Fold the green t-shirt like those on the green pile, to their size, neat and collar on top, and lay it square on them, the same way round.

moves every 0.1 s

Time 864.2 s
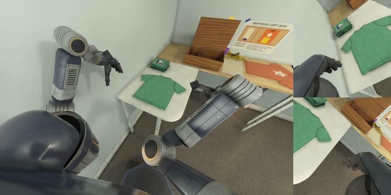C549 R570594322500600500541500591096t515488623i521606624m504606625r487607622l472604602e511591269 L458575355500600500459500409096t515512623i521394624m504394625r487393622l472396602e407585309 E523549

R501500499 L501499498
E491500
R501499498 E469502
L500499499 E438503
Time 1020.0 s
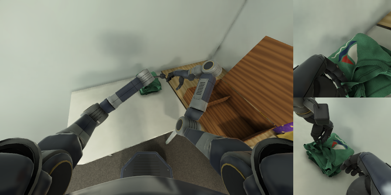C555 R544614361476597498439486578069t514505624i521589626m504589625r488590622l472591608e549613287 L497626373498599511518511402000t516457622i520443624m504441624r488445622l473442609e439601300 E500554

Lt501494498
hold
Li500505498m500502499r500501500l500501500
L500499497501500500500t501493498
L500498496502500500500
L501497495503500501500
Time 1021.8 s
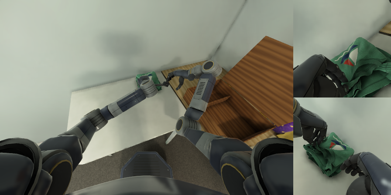C555 R544614361476597498439486578069t514505624i521589626m504589625r488590622l472591608e549613287 L500625367495596527518528406000t516457622i521443625m504442625r488447622l472445609e438606296 E500554

Lt501492497m500503499r500501500l500501500
Li500508498
hold
hold
Lt500491497m501504499r500501500l500501500
hold
Li499508497
hold
Lt500490496r500501500
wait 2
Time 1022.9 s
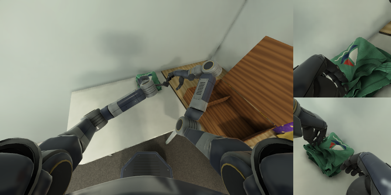C554 R544614361476597498439486578069t514505624i521589626m504589625r488590622l472591608e549613287 L500625367495596527518528405000t516457623i521444626m504443625r488449622l472447609e438606296 E500554

L500500498502500500500
L500501497505500501500
L500502496507500502500e497503497
L501502495508500502500e496503496
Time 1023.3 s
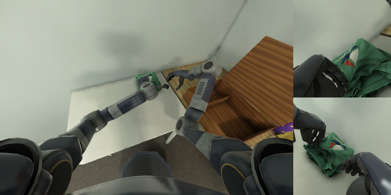C554 R544614361476597498439486578069t514505624i521589626m504589625r488590622l472591608e549613287 L500626367494594533517534408000t516457623i521444626m504443625r488449622l472447609e437607294 E500554

L501503495508500501500
L500503496507500501500
L500501497t500492497i500507497r500499500
L500501497499500500500t500498499i500504498m500502499r500496500l500497500
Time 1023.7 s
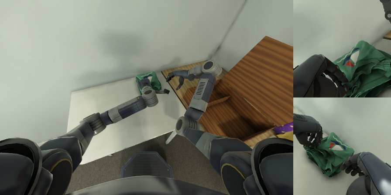C554 R544614361476597498439486578069t514505624i521589626m504589625r488590622l472591608e549613287 L500627366492590542517543411000t516457623i521444626m504443625r488449622l472447609e436609292 E500554

L500500498496500499500t499509501i500496500m500496500r500492500l500493500
L500499498494500499500i500497500m500498500r500492500
L500499498493500499500t499514501i500492500m500492500r500491500l500494500
L500499498493500498500t500506501i500496500m500497500r500495500l500495500
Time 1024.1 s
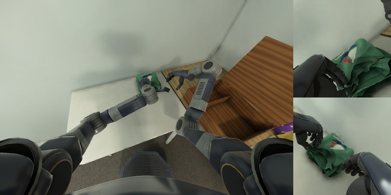C554 R544614361476597498439486578069t514505624i521589626m504589625r488590622l472591608e549613287 L500627365494594534517535408011t515466624i521440625m504440625r488440621l472440609e437608293 E500554

L500499497493500498500t500507500i500494500m500493500r500492500l500492500
L500498497492500499500t500501500i500499500m500499500r500497500l500495500
L500498498492500499500t500506500i500494500m500494500r500493500l500492500
L500499498493500498500t500501500i500498500m500499500r500499500l500498500
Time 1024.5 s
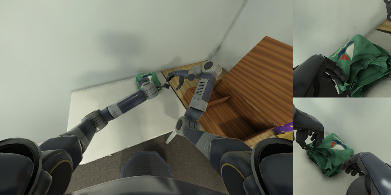C554 R544614361476597498439486578069t514505624i521589626m504589625r488590622l472591608e549613287 L500627364496597523518523404022t515472624i521435625m504435625r488434621l472432610e439607295 E500554

L500498497493500498500t500506500i500494500m500493500r500494500l500493500
L500498497493500499500t500501500i500499500m500498500r500499500l500499500
L500498498493500499500t500507500i500494500m500493500r500493500l500493500
L500498498493500498500
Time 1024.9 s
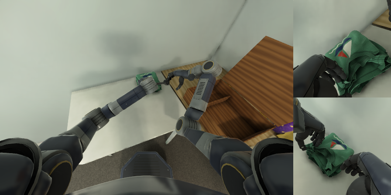C554 R544614361476597498439486578069t514505624i521589626m504589625r488590622l472591608e549613287 L501627363498599512518512402031t515476624i521430625m504429625r488429622l472427610e440605297 E500554

L500498497493500498500
L500500495495500499500m500499500
L501501493497500500500
L502502492
